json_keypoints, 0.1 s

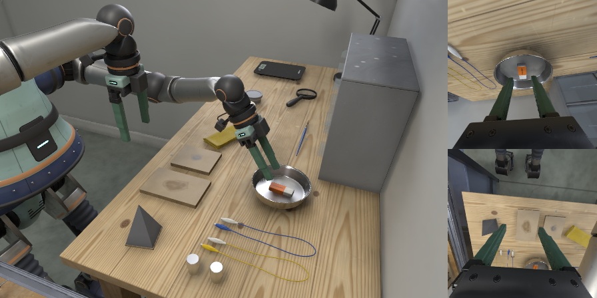R 421 33 1076, 0 5 -100, 0 100 5, 70. L 722 151 952, 54 -6 -84, 11 99 0, 38. Camera 831 -493 1461, -28 77 -57, 93 36 2
{"right": {"points": [421.1, 27.0, 1195.7, 421.1, -12.6, 1073.7, 421.0, 77.7, 1077.9]}, "left": {"points": [657.2, 157.7, 1053.2, 725.1, 179.7, 952.4, 718.8, 121.7, 952.4]}}

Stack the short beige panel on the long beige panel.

{"right": {"points": [435.6, 44.5, 1178.4, 435.3, 14.2, 1054.1, 435.3, 102.3, 1064.2]}, "left": {"points": [636.2, 170.9, 1085.6, 700.1, 188.8, 981.4, 693.3, 130.8, 983.7]}}
